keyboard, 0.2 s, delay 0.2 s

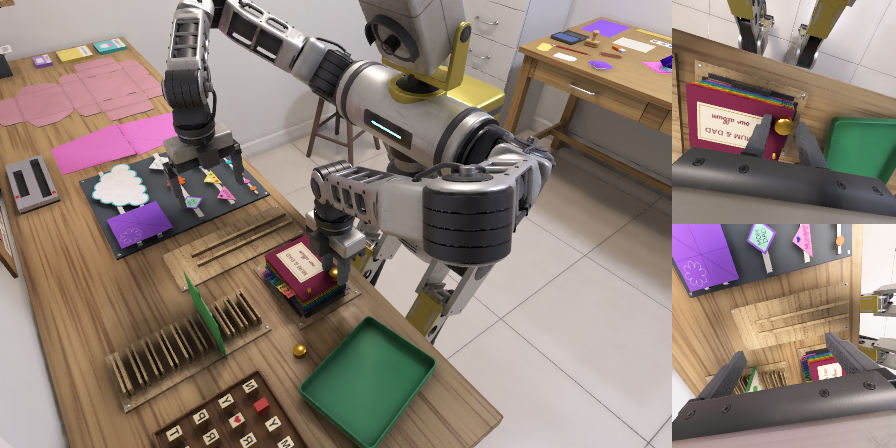R -245 538 680, 1 100 0, 81 0 59, 110. L -4 633 554, 0 100 0, 63 0 -78, 35. Base. Camera 697, 0 68 73, 100 0 0

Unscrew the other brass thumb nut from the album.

L> e26
